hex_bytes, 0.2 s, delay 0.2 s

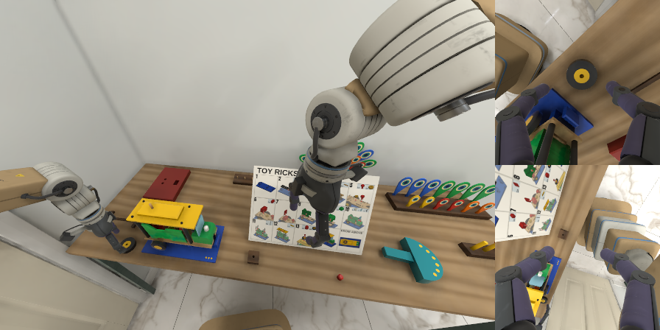R 116 320 185, 0 100 0, 21 0 -98, 61, tips 0 -39 146, 0 39 147. L -454 586 266, 0 100 -1, -69 1 72, 76, tips 0 46 146, 0 -46 147. Base. Head -7 41. Camera 1414, 0 66 75, 100 0 0

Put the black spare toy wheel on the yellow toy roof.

80080080080080080083180080080080080080080080080080080080065E800800800800800800800800800800800
